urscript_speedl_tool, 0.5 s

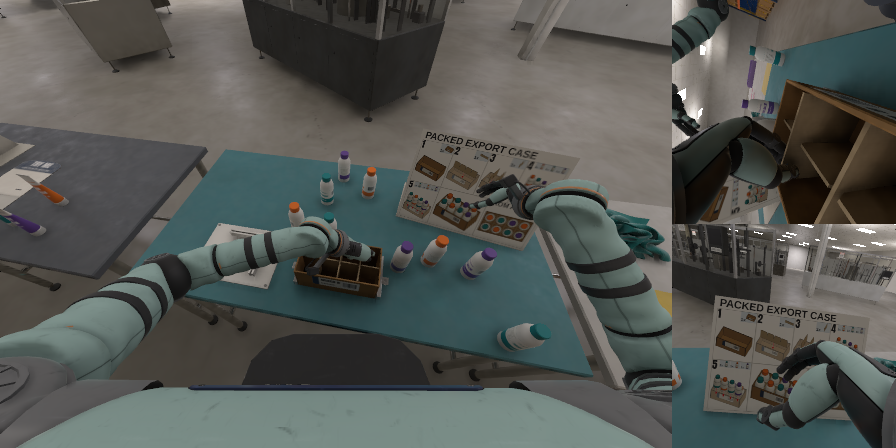R 351 409 378, -43 82 38, 67 0 75, 45, tips 13 11 105, 20 68 105, 6 68 105. L 72 565 309, 19 88 44, -96 7 26, 0, tips 13 -34 104, 19 -45 105, 5 -45 105. Base. Head 0 53. Camera 650, 0 81 59, 100 0 0

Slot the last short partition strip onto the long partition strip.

speedl(in_tool([0.000, 0.000, 0.000, 0.00, 0.00, 0.00]), a=5) # right
rq_move(115) # right
set_thumb([0.000, 0.000, 0.000]) # right
set_index([0.000, 0.000, 0.000]) # right
set_middle([0.000, 0.000, 0.000]) # right
speedl(in_tool([0.009, 0.001, 0.018, 0.00, 0.00, 0.00]), a=5) # left
rq_move(254) # left
set_thumb([-0.001, 0.012, 0.005]) # left
set_index([0.002, -0.007, 0.001]) # left
set_middle([0.000, -0.006, 0.003]) # left
set_base([0.000, 0.000, 0.000])
set_head([0.00, 0.00])
